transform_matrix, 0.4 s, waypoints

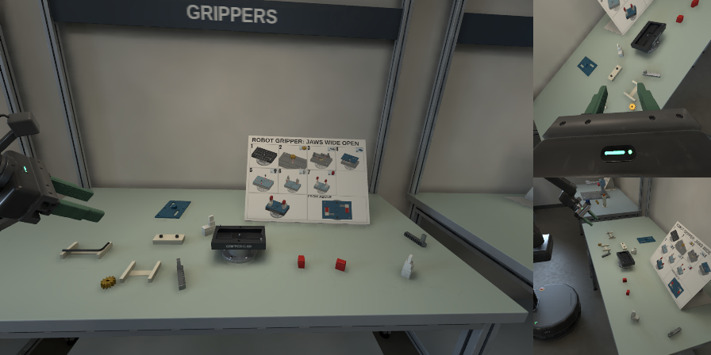R 496 -73 204, 69 -38 -62, -65 -70 -29, 54. Base. Camera 111 -389 396, 95 0 -32, 2 -100 4
matrix: 0.321 -0.650 0.688 0.496 -0.601 -0.702 -0.383 -0.073 0.732 -0.290 -0.616 0.204; gripper: 0.054
base: 0.000 0.000 0.000

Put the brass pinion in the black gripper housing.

matrix: 0.358 -0.862 0.359 0.515 -0.610 -0.507 -0.609 -0.046 0.707 -0.001 -0.708 0.064
